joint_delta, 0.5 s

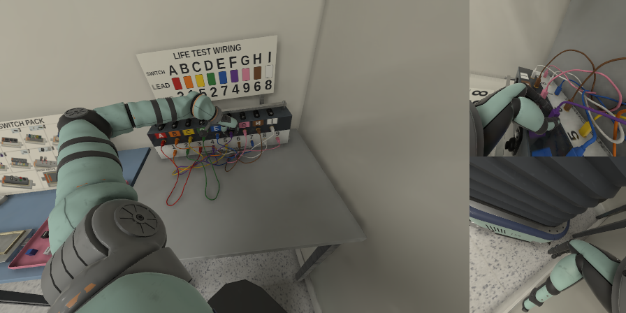R joints -16 13 -16 53 36 -22 -63, 57 -299 383, -21 -43 -88, 50 72 -47, 81, tips 13 -10 103, 18 89 104, 3 90 105. L joints 41 99 -40 100 -93 43 134, 522 457 960, 25 28 -92, -73 68 1, 6, tips 14 -26 104, 13 -52 106, 6 -38 52. Torso joints 219. Base. Head 41 37. Camera 138 58 1347, 51 52 -68, 65 -76 -10

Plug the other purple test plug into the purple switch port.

Rt500500500i500500500m500500500 L497516503524496495523506t500505500i500495499m500501510 B500500500
